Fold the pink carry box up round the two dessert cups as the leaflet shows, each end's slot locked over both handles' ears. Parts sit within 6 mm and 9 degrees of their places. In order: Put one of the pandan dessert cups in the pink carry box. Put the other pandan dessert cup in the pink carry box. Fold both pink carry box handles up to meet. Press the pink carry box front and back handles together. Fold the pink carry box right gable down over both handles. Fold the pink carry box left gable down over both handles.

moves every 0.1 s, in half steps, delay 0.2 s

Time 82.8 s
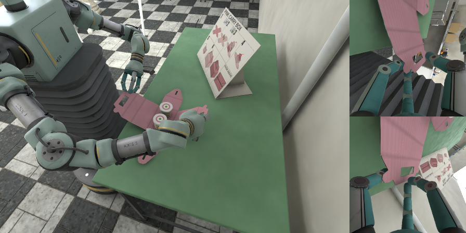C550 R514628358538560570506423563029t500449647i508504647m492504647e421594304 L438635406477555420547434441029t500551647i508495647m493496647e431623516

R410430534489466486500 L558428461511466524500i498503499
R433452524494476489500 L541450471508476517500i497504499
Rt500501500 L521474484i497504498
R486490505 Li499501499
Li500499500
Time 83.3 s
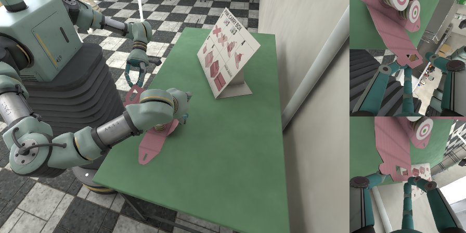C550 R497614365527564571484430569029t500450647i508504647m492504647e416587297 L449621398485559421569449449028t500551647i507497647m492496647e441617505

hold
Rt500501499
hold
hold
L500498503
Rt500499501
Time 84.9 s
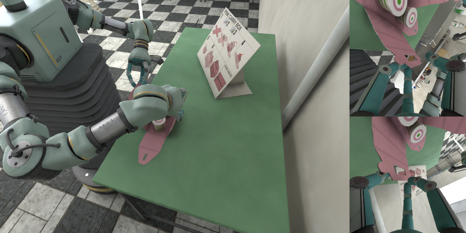C550 R493612367526564572478431569029t500450645i508504647m492504647e414587295 L454618394489560421575453454029t500551647i507496647m492496647e444615501

R429484519493478478500t500500502 L560482464500496500500i500501499
R432490517493478478500t500500504 L559488472
R438492515493480480500t500501504 L555494480
R443496514493480478500t500502503 L549498482500498500500i499501499
R447502513492478476500t500502501 L541500481
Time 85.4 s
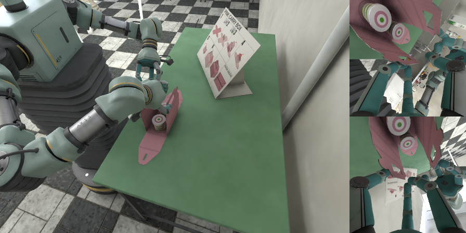C550 R479609370525564572458440568029t500449648i508504647m492504647e406586290 L467615386491560421577454457029t500551647i507496646m492496647e450611492

R454510505491474472500t500501499 L533502480
R465520494488472469500t500500496 L522502483
R476524488487470467500t500495495 L514500489i500500501
R484522489489470466500t500494494 L508498494
R489516496489468466500 L503498498
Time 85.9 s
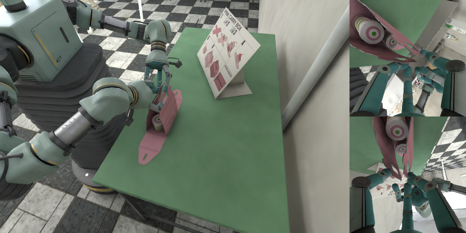C550 R470612370526564572435457562029t500449646i508504647m492504647e399588286 L474616382492560421578454457029t500551647i507496646m492496647e451609487

R492514499489470466500t500500499
R494514499487470467500t500506504 Li499500499
R497514500487470467500t500506507
R500512500488468464500t500507506
R506510501488468464500t500508505
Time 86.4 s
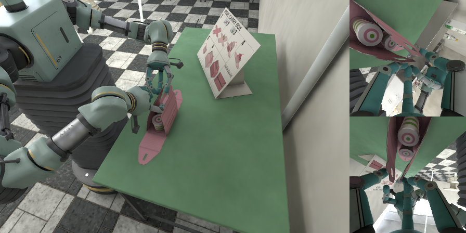C550 R469616369525564572414481547030t500449646i508504647m492504647e397589285 L474616381492560421578454457029t500551647i507496647m492496647e452609486

R504506502490474470500t500506502 L492498506
R502502503494484482500t500502499 L483498511
R500500503t500494495 L478498514
Rt500492495
Rt500492494i499500499
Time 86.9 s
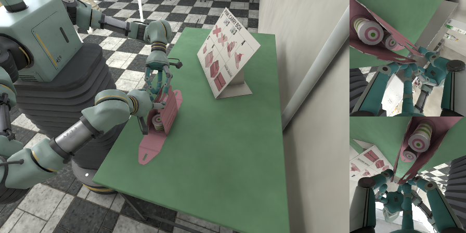C550 R470618369525564573405500533027t500454649i508504647m492504647e398590286 L472616382492560421578454457029t500551647i507496646m492496647e451609488

Rt500493494i498499499 L497496502
Rt500496497
Rt500502501
Rt500508506i498498499
Rt500506507i499499500m501500500
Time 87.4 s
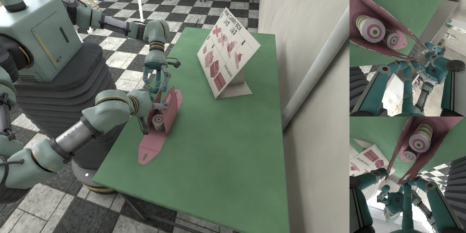C550 R470618368525564573405500533033t500444642i507504647m492504647e398590286 L472616383492560421578454457029t500551647i507496646m492496647e451610489

Rt500507506i500499500
Rt500508504i501500500 L498496504
Rt500507501
Rt500503497i500500499
Rt500492495 L498496501
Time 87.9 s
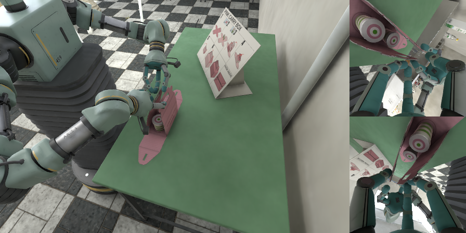C550 R470618368525564573405500533025t500455651i507504647m492504647e398590286 L472616383492560421578454457029t500551647i507496646m492496647e451609489

Rt500492495i499500500
Rt500492494i498499500
Rt500493495
Rt500497498i499499500
Rt500503503
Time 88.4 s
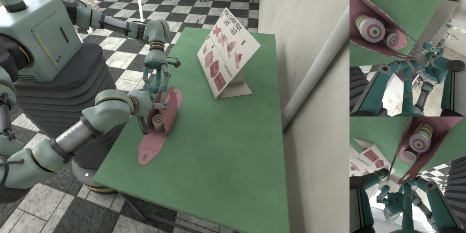C550 R470618369525564573405500533031t500446643i507504647m492504647e398590286 L472616383492560421578454457029t500551647i507496646m492496647e451609488

Rt500507507i500500499
Rt500512505
Rt500513504
Rt500519501
Rt500523498
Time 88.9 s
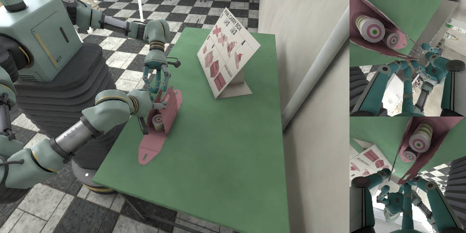C550 R470618368525564573405500533027t500453648i507504646m492504647e398590286 L472616383492560421578454457029t500551647i507496646m492496647e451609488

Rt500524495i500499500
Rt500524493
Rt500521493
Rt500518495
Rt500516495i500494500
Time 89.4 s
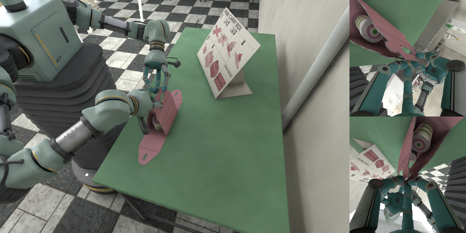C550 R470618368525564573405500533006t500485645i507507647m492505647e398590286 L472616383492560421578454457029t500551647i507496646m492496647e451609488

Rt500517495i500490500m502496499
Rt500519492i500486498m502493497
Ri499483497m503490496
Ri497482494m504487494
hold
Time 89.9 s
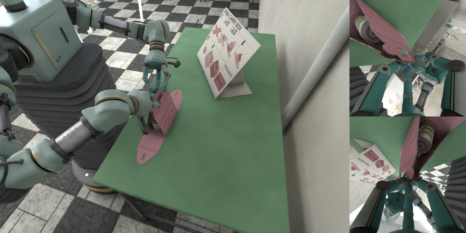C550 R470618368525564573406500533005t500491647i507509649m492507648e398590286 L472616383492560421578454457029t500551647i507496646m492496647e451609488

Rt500501500i497494498m501497499 L498496504t500485500i510494501m490494500
Rt500510495i485488490m513491492 L500480513501498504500t500483500i522487501m478487500
R500502503t500521487i474481478m525483480 L503462523504496509500i521488500
Rt500530479i467476467m533479469 L508460530509494516500
R500504503 L511472527513492523500
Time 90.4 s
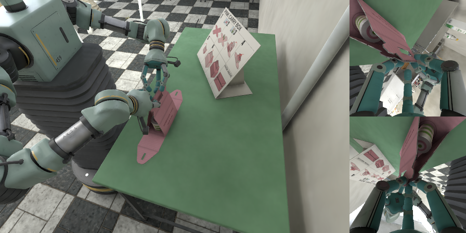C550 R470618368525564573405500533003t500490647i504508648m493506647e398590286 L472613384491561421579456457044t500535647i523486647m476487647e452608489

Rt500528480i468476467m532479469 L515488523515490526500i502499500
L516496521516490531500
L516502518517488532500
L516504518517488532500
Rt500527481 L516506518519488531500
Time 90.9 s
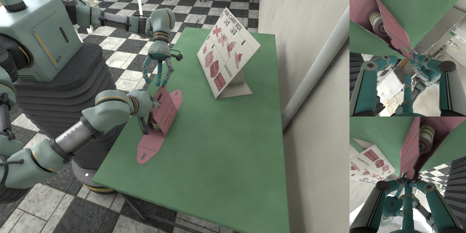C550 R470618368525564573405500532001t500491646i503507647m493506647e398590286 L475611389484567427589477460052t500534647i529483647m470483647e455600489

L515506516519488531500
L511504511513492523500
hold
L501498504
hold
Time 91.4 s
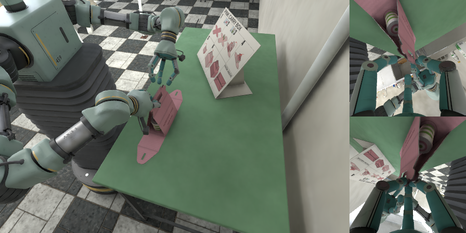C550 R470618368525564573405500532001t500491646i503507647m493506647e398590286 L478612392476570433594499465052t500534647i529483647m470483647e456596486

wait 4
L500500503
hold
hold
hold
L497522500t500496500i497502500m504502500
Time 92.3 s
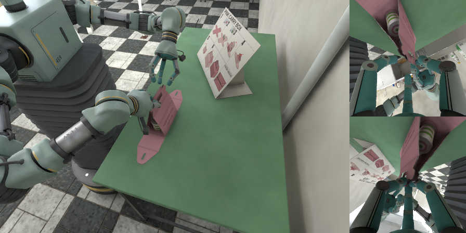C550 R470618368525564573405500532001t500491646i503507647m493506647e398590286 L478612392475570433594499465052t500534647i529483647m470483647e456596487

L496544498t500494500i496503500m505503500
L495558496t500494500i496503500m505503500
L496556495500500500500t500494500i496503500m506503500
L498546494t500494500i495502500m506503500e490532487
L498536494t500494500i495502500m506503500
L498522497t500494500i495503500m506503500
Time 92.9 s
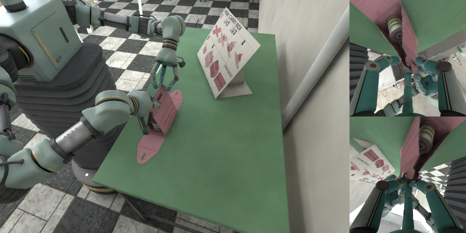C550 R470618368525564573405500532001t500491646i503507647m493506647e398590286 L478622391475571434594500465037t500526647i524486647m477487647e454602486

L499512498t500494500i496503500m506503500
L500506500t500494500i496504500m506503500
R497504502 Lt500499500i496504500m501501499
L500502500i496504500
L502502499i495505499
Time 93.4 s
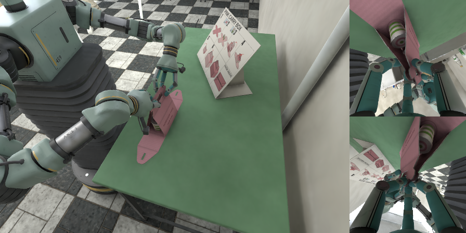C550 R470618369525564573405500532001t500491646i503507647m493506646e398590286 L478626391475571434594500465023t500518647i518488647m484490648e454605485

L503502500i495505499
R498504501 Li495505500
L501500502i496505499
Li495506499
L500500500i495506499
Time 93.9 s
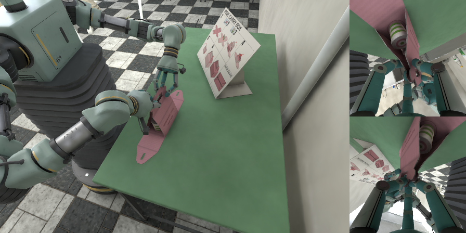C550 R470618368525564573405501533000t500491646i503506647m493506646e398590286 L478627390475571434594500465019t500518647i512490648m484490647e454605485

R497504502 Li495506499
Lt500493497i493507495m507504497
R497504502 Lt500482491i481514485m520512488
L498498501t500474484i472520473m529517478
Lt500476485i476517478m522514483
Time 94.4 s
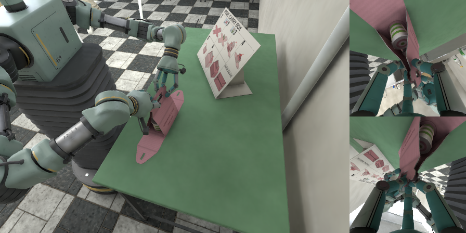C550 R470618368525564573405501533000t500491646i503506647m493506646e397590286 L479628390475571434594500465015t500517647i508492648m485491646e454605485

R497500502i469479468 Lt500485492i482511486m516509490
Rt500526482
hold
Li481512485m516509489
Lt500484491
hold
L497494502
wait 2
R500504503 L500498503
R501506502 L500504503
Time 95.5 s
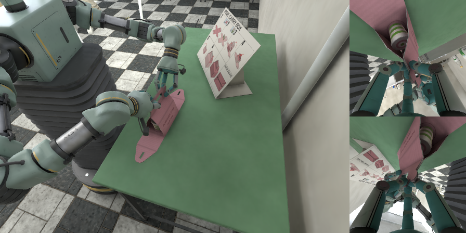C550 R470619368525564573405500533000t500492646i503505646m493505646e397590286 L478628390475571434594500465000t500512645i503497644m493496642e454605485

R501510502 L500510503
R500514500 L498514501
R502518499 L498516501
R500522497 L499518498t500483490i480513483m518510487
R500526497 L499524498t500480488i477514480m521511484
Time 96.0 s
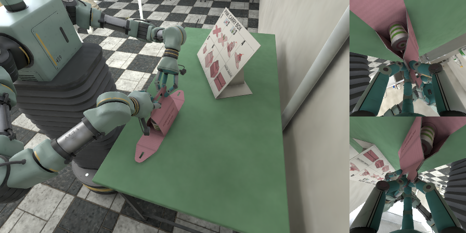C550 R470619369526564573405501532000t500492646i502505646m493504646e398591286 L479629390476570433594499465000t500511645i503497643m492496642e453606485

R499532498 L499528498t500478486i475516477m524513481
R497536500i470479469 L499532498t500477484i474517475m525514479
R499532498 L500530497t500477485
R497524500 L499520498
R496518501 L497516500
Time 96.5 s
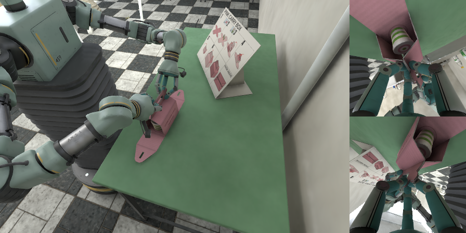C550 R471624368525564573405501532000t500491646i502505646m493504646e397593286 L479633390475570434594500465000t500511644i502496643m493496642e453607484

R494516502m533481470 L496514501
R496516501 L496512501
R497514500 L497512500
R497512500
L499508498
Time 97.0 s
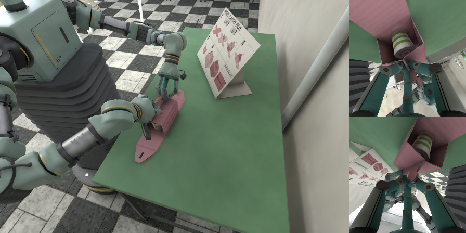C550 R471626369525564573405501533000t500491646i502505646m493504646e397594287 L479636390475571434594500465000t500511645i502497643m492496643e452609484

hold
R497506500 L497504500
hold
hold
hold
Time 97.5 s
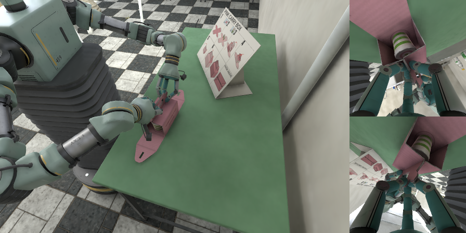C550 R471627368526564573405501533000t500491646i502505646m493504646e397594287 L479636390475571434594500465000t500511645i501497643m492497643e452609484

R496500501t500521487i476483478m526485479 L497504500
R496494501t500507496i491494494m510494494 L499506498
R494492499t500499500i501500500m499500500
R494490495t500498500i501501500m498501500 L499508498
R485486477t500498499i502501499m497501499 L497512500
R475484454t500498499i503502499m497502499
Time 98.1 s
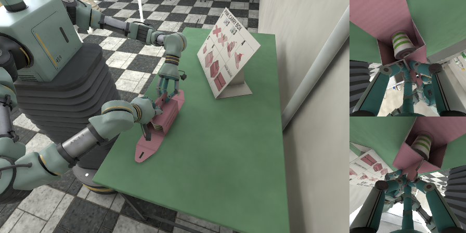C550 R470626368525564572405500533004t500488647i505506647m491505647e397594286 L479636390475571434594500465000t500511645i501497643m492497643e452609484

R466490433498498497500t500489499i513506500m491506500
R462500421495494494500t500481500i520509500m484510500
R460514415491490492500t500482501i520509501m484510501
R461526414487486487500i514506500
R464536414484482482500t500496500m494503500 Lt500476484i476516476
